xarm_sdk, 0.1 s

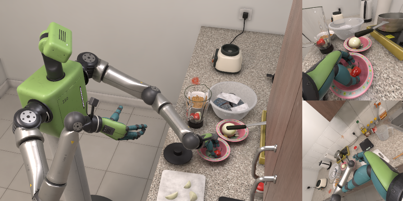R 485 -118 439, 11 95 -29, 92 -21 -32, 96, tips 15 -12 123, 21 106 124, 4 106 125, -13 107 122, -28 104 102. L 736 218 35, 49 15 -86, 24 -97 -4, 50, tips 15 -14 125, 24 -79 125, 6 -80 125, -10 -40 66, -21 -39 60. Camera 998 -985 1388, -34 68 -65, 90 43 -2
right.set_servo_cartesian([484.8, -117.6, 439.2, -131.8, -64.5, 32.1])
right.set_gripper_position(850)
right.move_thumb(14.9, -12.0, 123.1)
right.move_index(21.1, 105.6, 124.2)
right.move_middle(3.9, 106.3, 125.3)
right.move_ring(-12.6, 106.7, 121.6)
right.move_little(-28.2, 104.3, 102.2)
left.set_servo_cartesian([735.8, 217.9, 35.1, -177.3, -30.6, 12.4])
left.set_gripper_position(444)
left.move_thumb(14.9, -14.1, 124.5)
left.move_index(23.5, -78.8, 125.2)
left.move_middle(5.9, -79.6, 125.3)
left.move_ring(-9.9, -40.3, 66.1)
left.move_little(-21.4, -39.0, 59.6)

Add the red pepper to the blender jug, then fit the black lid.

right.set_servo_cartesian([484.8, -117.7, 439.2, -131.8, -64.5, 32.1])
left.set_servo_cartesian([740.1, 220.0, 26.4, -177.3, -30.7, 12.4])
left.set_gripper_position(445)
left.move_thumb(14.6, -14.0, 124.7)
left.move_index(23.8, -79.0, 125.2)
left.move_middle(5.8, -79.7, 125.3)
left.move_ring(-9.9, -40.3, 65.8)
left.move_little(-21.2, -39.0, 59.6)
